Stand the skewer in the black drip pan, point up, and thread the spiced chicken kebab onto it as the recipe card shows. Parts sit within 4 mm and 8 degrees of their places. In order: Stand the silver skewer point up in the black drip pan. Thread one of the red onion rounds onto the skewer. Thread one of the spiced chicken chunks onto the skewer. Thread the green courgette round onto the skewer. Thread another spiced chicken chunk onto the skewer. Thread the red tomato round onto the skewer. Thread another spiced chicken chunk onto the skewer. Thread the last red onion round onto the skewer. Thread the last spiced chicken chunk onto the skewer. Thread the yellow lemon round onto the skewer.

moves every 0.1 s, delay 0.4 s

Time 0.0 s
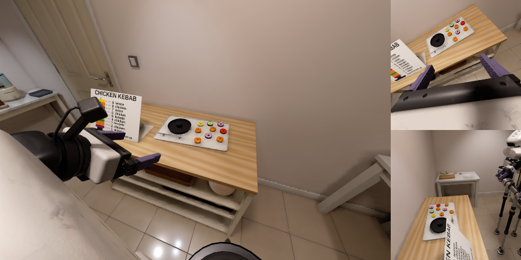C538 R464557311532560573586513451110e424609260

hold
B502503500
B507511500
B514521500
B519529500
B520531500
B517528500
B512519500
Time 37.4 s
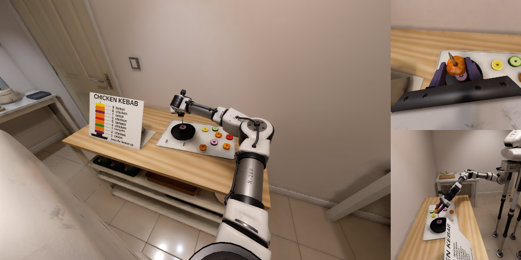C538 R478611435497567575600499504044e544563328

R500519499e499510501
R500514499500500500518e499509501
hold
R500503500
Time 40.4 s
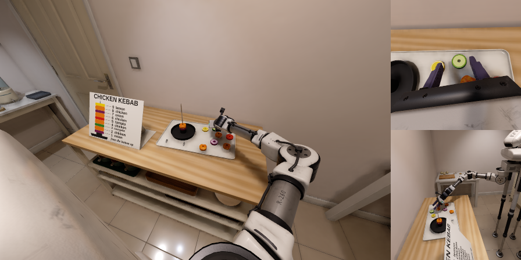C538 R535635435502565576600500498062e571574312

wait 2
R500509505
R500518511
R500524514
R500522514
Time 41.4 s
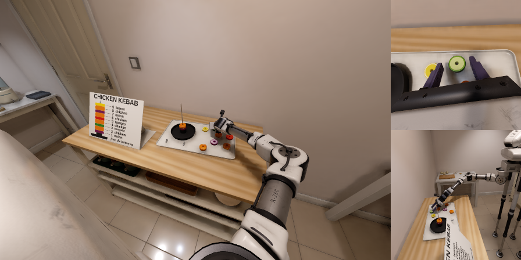C538 R537642440502565576600500497062e568578314

hold
R500499500500500500477
hold
R500500500
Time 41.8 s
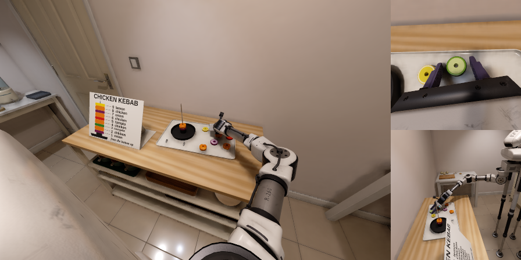C538 R537647443502565576600499497062e565583317

hold
hold
hold
hold
hold
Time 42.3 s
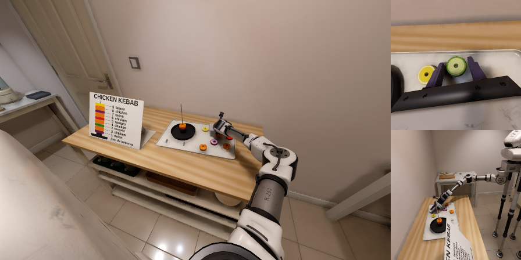C538 R537647443502565576600499497048e565583317

R500491500500500500495
R499480500
R495469498
R489465496e502476498
R480465493e501475498
R473465490e500476498
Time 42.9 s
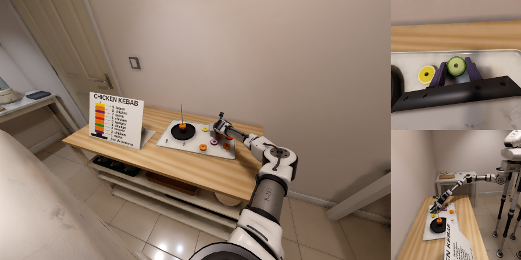C538 R537646443502565576600500497044e565582317

R467465487e498476499
R463462485
R460461485
R460461485
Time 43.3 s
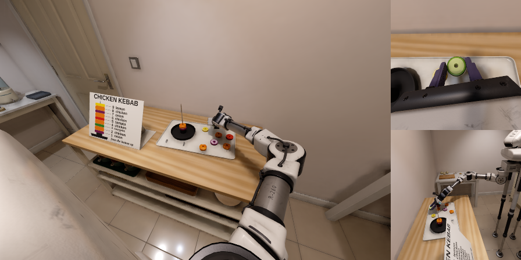C538 R533633442503564576600500497044e566574317

R460462485
R460462485
R460461485
R460461485e484474503
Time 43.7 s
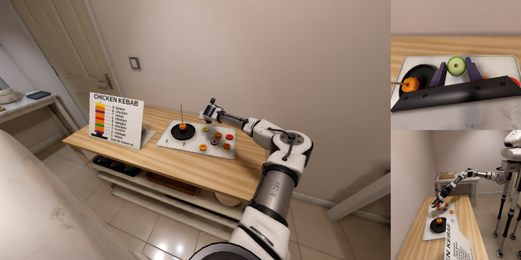C538 R518618436503564576600499497044e564564316

R462463485e483477504
R466466487e486491506
R475475490e491500506
R484485494
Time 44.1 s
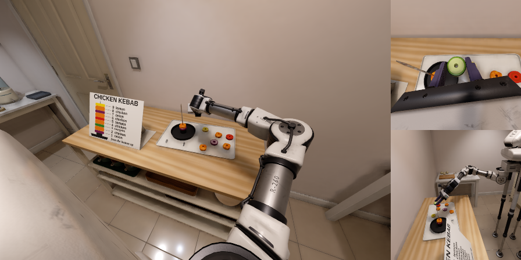C538 R502603430503564577600499497044e560555318

R492492497
R496497499
R498499500
hold
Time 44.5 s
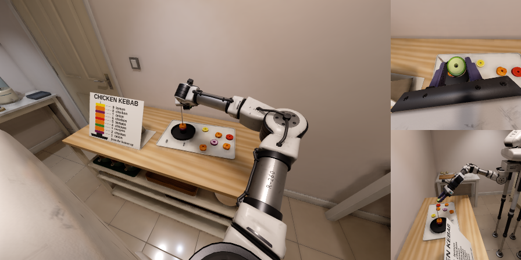C538 R489589425503565576600499497044e554550320

R500500500
hold
hold
R494498508
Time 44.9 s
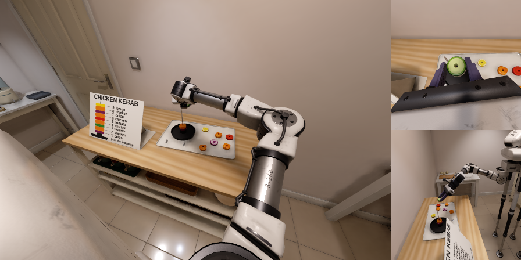C538 R487587424503564576600499497044e553550320

R487496516
R482496524
R482497525
R486503519
R491509511
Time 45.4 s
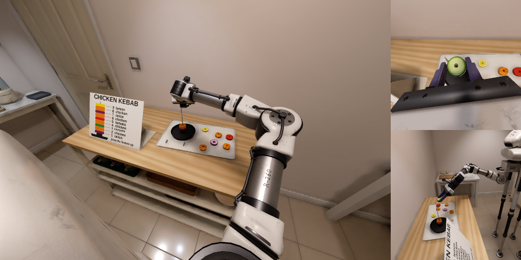C538 R485587426503565576600499497044e552550321

R496514505
R499517502
R500524500e503507500
R501532499
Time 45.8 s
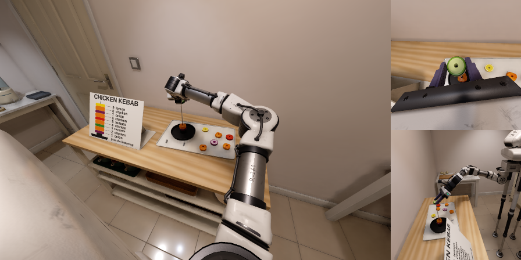C538 R479587434503565576600499497044e542552327

R501542499
R501551498
R501555498
R500554498e502525503
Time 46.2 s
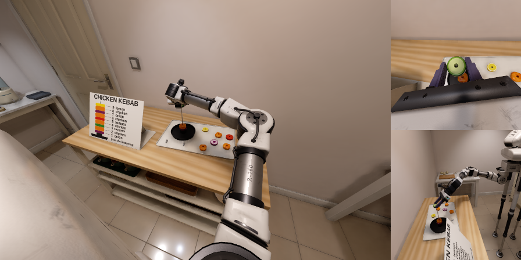C538 R478595435503564576600499497044e541555328

R500544498
R500533499
R501522499
R501515500500500500519
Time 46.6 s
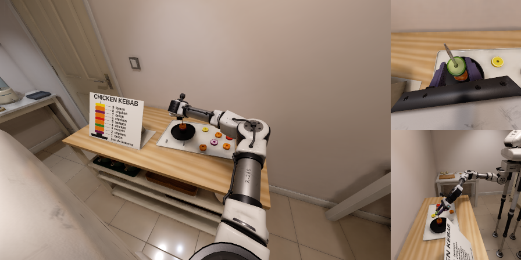C538 R479615435503564576600499497044e543564329

R500507500
hold
hold
hold
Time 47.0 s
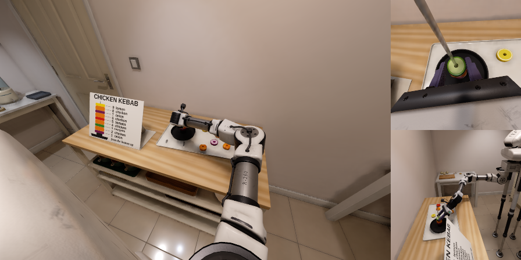C538 R479628434503564577600499497044e543572330

hold
R500495492
R500490485
R502487478
R504489476
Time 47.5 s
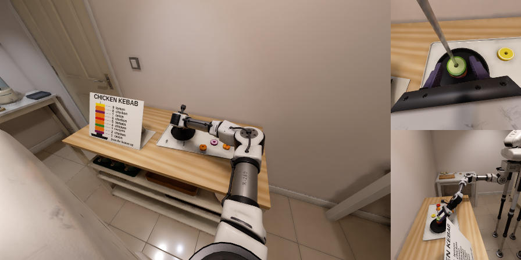C538 R479629434503564577600499497063e543573330

R509495475499499500500
R514500476e522492487
R522506473498499500500e529494482
R528510468498498500500e533496478
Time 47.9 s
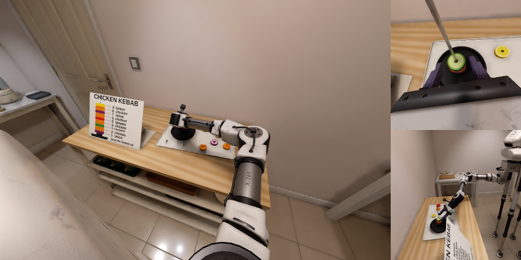C538 R479626429503564577600499497063e546570329

R534513465498498500500
R536513463498498500500
R536513462498498500500
R536514462498498500500
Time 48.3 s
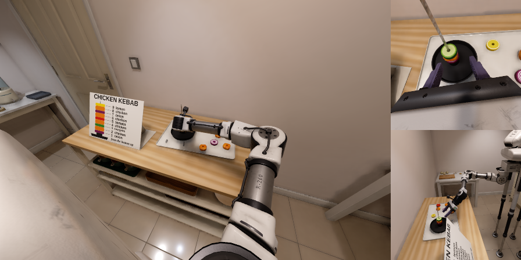C538 R484625419502565576600499498063e555567323

R534514464498498500500
R531512467498498500500
R523509475498498500500
R515506484
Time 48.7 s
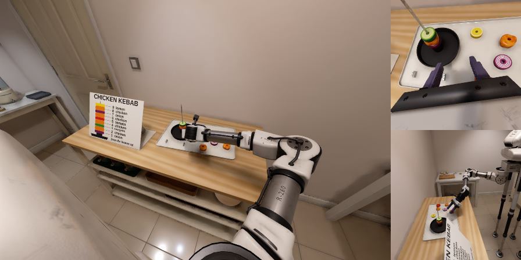C538 R496629406500567575600500501063e571567311

R508503493
R504502497
hold
hold
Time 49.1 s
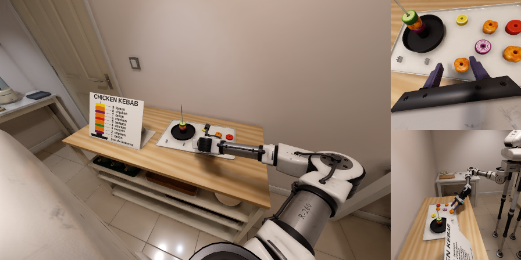C538 R510634390497568573600500504063e582568298

hold
hold
hold
R500509505
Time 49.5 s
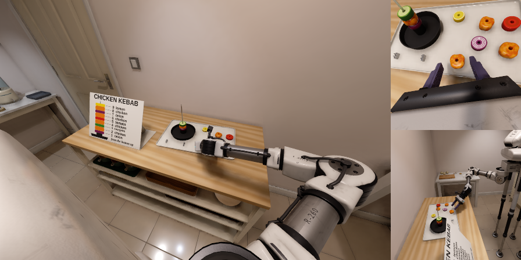C538 R512635388497569572600500504063e584568295

R500518511
R499524514
R499522513
R500519510
R500514508
R500508505
hold
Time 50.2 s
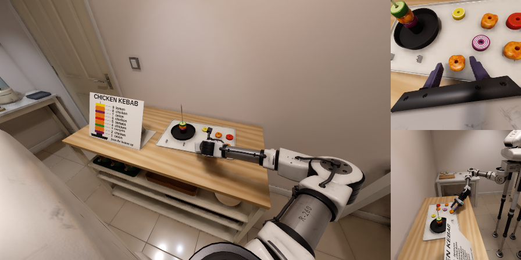C538 R512640391497569572600500504063e583572298

hold
R500500500500500500478
R500500500
hold
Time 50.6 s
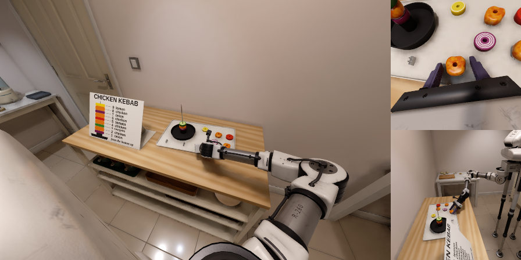C538 R512647395497569572600500504063e581577300

hold
hold
hold
hold
hold
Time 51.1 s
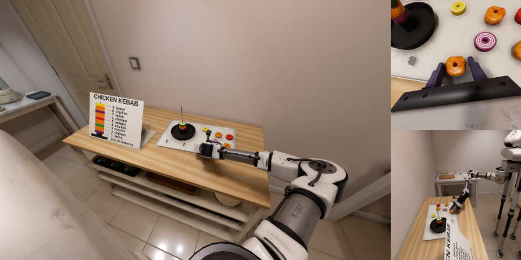C538 R512647395497569572600500504049e581577301

R500490500500500500495
R500479501
R497468504
R493463507
R487460514
R483459519
